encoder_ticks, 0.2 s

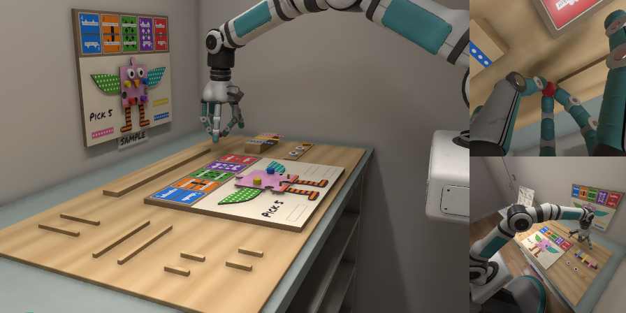R joints 19 53 59 0 66 -22, 730 -232 72, 4 -1 -100, 100 6 4, 14, tips 0 -15 146, 97 -31 140, 10 13 146, -8 11 147, -96 -31 141. Torso joints 642. Base. Camera 174 867 336, 40 -88 -27, -91 -42 0
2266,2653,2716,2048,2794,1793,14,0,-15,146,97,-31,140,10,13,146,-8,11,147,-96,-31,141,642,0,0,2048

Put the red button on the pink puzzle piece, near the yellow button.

2244,2555,2888,2047,2727,1782,0,0,-10,144,95,-31,142,7,9,144,-6,7,145,-95,-31,143,642,0,0,2048
